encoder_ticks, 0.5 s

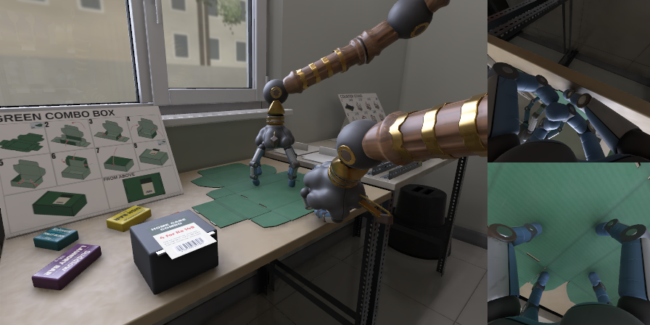R joints 14 49 -92 52 56 -65 48, 689 -42 781, 0 0 -100, 100 -1 0, 141, tips 0 -80 179, 79 0 178, 0 80 179, -79 0 179. L joints -15 -28 -2 101 21 -34 -32, 427 57 771, 54 -39 -74, -60 44 -67, 12, tips 0 -3 177, 35 0 132, 0 -35 132, 26 0 114. Torso joints 577. Base. Camera 57 583 1067, 76 -59 -26, -62 -79 -1
2209,2604,996,2644,2687,1311,2589,141,0,-80,179,79,0,178,0,80,179,-79,0,179,1876,1727,2020,3199,2284,1656,1680,12,0,-3,177,35,0,132,0,-35,132,26,0,114,577,0,0,2048

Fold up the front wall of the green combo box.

2195,2597,1000,2614,2694,1330,2571,139,0,-80,179,87,4,179,0,78,180,-82,6,180,1874,1743,2026,3193,2287,1644,1678,15,0,0,178,35,0,133,0,-35,133,26,0,114,575,0,0,2048
